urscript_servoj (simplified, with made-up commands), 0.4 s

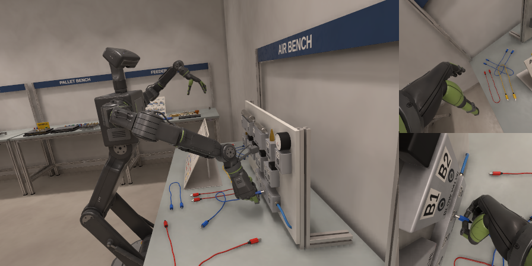R joints 88 56 -118 77 -103 40 -39, 593 -396 64, 52 50 -69, -1 -81 -59, 2, tips 16 34 107, 18 56 109, 7 45 63, -10 43 56, -22 42 51. L joints 106 86 -69 104 89 -91 18, 404 448 412, -1 -1 -100, -100 1 1, 96, tips 15 12 123, 21 -106 124, 4 -106 125, -13 -107 122, -28 -104 102. Torso joints 457. Base. Camera 399 -1228 554, 0 97 -25, 99 -2 -11
right: servoj([1.5324, 0.9752, -2.0668, 1.3371, -1.7966, 0.7059, -0.6819])
right: rq_move(250)
right: set_thumb([0.016, 0.034, 0.107])
right: set_index([0.018, 0.056, 0.109])
right: set_middle([0.007, 0.045, 0.063])
right: set_ring([-0.010, 0.043, 0.056])
right: set_little([-0.022, 0.042, 0.051])
left: servoj([1.8561, 1.5090, -1.1976, 1.8234, 1.5615, -1.5919, 0.3090])
left: rq_move(0)
left: set_thumb([0.015, 0.012, 0.123])
left: set_index([0.021, -0.106, 0.124])
left: set_middle([0.004, -0.106, 0.125])
left: set_ring([-0.013, -0.107, 0.122])
left: set_little([-0.028, -0.104, 0.102])
set_torso([0.457])
set_base([0.000, 0.000, 0.0000])

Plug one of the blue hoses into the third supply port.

right: servoj([1.5396, 0.9788, -2.0604, 1.3285, -1.7818, 0.7117, -0.7037])
right: rq_move(255)
right: set_thumb([0.016, 0.040, 0.104])
right: set_index([0.020, 0.046, 0.103])
left: servoj([1.8552, 1.5074, -1.1983, 1.8219, 1.5608, -1.5912, 0.3088])
set_base([0.000, 0.000, 0.0002])
